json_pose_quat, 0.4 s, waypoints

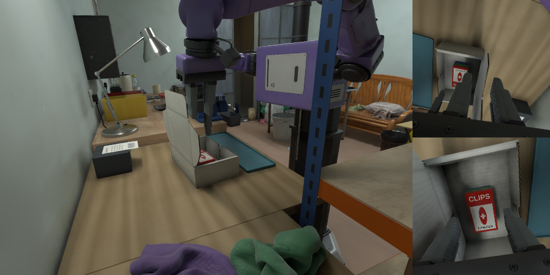R 547 28 115, 1 3 -100, -100 7 0, 66. L 620 197 231, -2 -21 -98, 100 -6 0, 30. Base. Camera 850 636 340, -45 -83 -33, -86 50 -6
{"right": {"position": [0.547, 0.028, 0.115], "rotation": [0.013, -0.681, 0.732, 0.008], "gripper": 0.066}, "left": {"position": [0.620, 0.197, 0.231], "rotation": [0.070, 0.725, 0.680, -0.078], "gripper": 0.030}, "base": [0.000, 0.000, 0.000]}

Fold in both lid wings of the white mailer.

{"right": {"position": [0.543, -0.091, 0.206], "rotation": [0.065, -0.677, 0.730, 0.065], "gripper": 0.030}, "left": {"position": [0.620, 0.196, 0.231], "rotation": [0.070, 0.726, 0.680, -0.077]}}
